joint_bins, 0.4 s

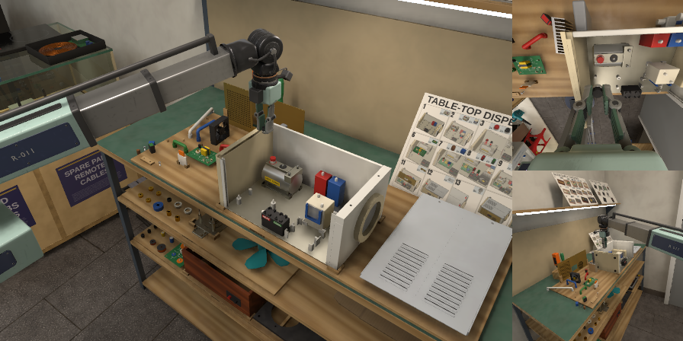R joints 23 100 148 165 0 -100 -23, 751 -298 232, 0 1 -100, 0 -100 -1, 16. Torso joints 701. Base. Camera -33 -926 829, 61 52 -60, 63 -77 -2

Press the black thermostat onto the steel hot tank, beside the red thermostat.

132 110 135 134 128 146 124 20 128 128 128 128
